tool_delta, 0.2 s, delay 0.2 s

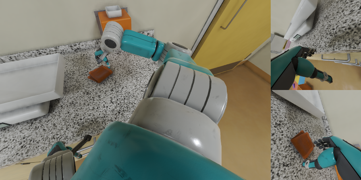R -142 303 337, 0 100 0, -85 0 53, 48, tips 10 2 82, 14 60 83, 3 60 82, -8 60 80, -18 60 72. L -212 376 10, 0 100 0, 90 0 -44, 63, tips 10 8 81, 14 -69 82, 3 -70 83, -8 -70 80, -19 -69 68. Camera 417, 0 84 55, 100 0 0

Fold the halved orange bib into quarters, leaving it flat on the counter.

R490558529503500511501l500502499 L500499500
